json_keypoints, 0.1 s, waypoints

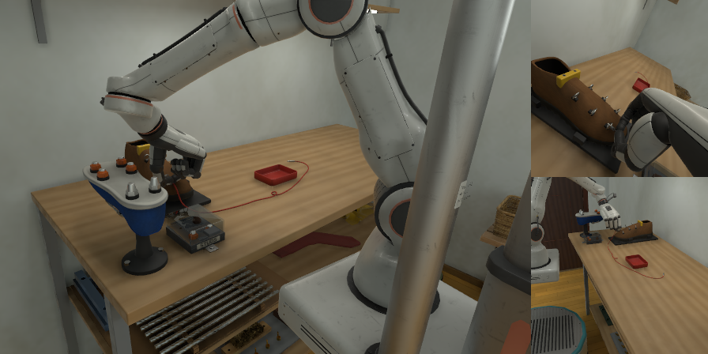R 578 233 68, 19 3 -98, 26 -97 2, 0, tips 24 57 155, 26 75 157, 9 62 96, -14 59 85, -30 58 78. Base. Camera -251 546 445, 75 -55 -37, -58 -82 4
{"arm": {"points": [555.4, 228.7, 185.5, 575.4, 242.4, 67.5, 580.6, 223.1, 67.9], "thumb": [24.3, 57.4, 154.8], "index": [26.5, 74.8, 156.6], "middle": [9.1, 62.0, 95.7], "ring": [-13.9, 58.7, 85.0], "little": [-30.2, 57.6, 77.6]}, "base": [0.0, 0.0, 0.000]}

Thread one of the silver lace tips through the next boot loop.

{"arm": {"points": [565.8, 230.4, 187.7, 586.6, 245.0, 70.0, 591.7, 225.7, 70.1], "thumb": [24.5, 59.9, 153.7], "index": [26.8, 72.7, 155.5], "middle": [9.0, 62.3, 96.2], "ring": [-14.0, 59.3, 83.8], "little": [-29.5, 57.7, 77.9]}, "base": [0.1, 0.9, 0.000]}
